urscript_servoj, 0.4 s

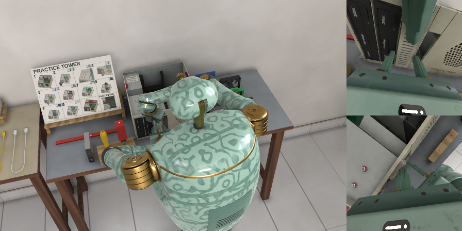R joints 91 1 -105 71 -140 105 95, 536 -31 917, 21 -30 -93, -82 -58 0, 0. L joints 64 11 -110 87 1 -81 133, 540 -31 851, 92 -24 -31, -25 -97 0, 50. Torso joints 346. Base. Camera -684 432 2238, 65 -29 -70, -46 -88 -6
servoj([1.5966, 0.0241, -1.8314, 1.2425, -2.4520, 1.8359, 1.6591]) # right
rq_move(255) # right
servoj([1.1205, 0.1928, -1.9192, 1.5134, 0.0113, -1.4177, 2.3225]) # left
rq_move(139) # left
set_torso([0.346])
set_base([0.000, 0.000, 0.0000])

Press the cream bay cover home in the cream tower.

servoj([1.5973, 0.0238, -1.8305, 1.2331, -2.4505, 1.8323, 1.6525]) # right
servoj([1.1036, 0.2148, -1.9240, 1.5742, 0.0128, -1.4748, 2.3334]) # left
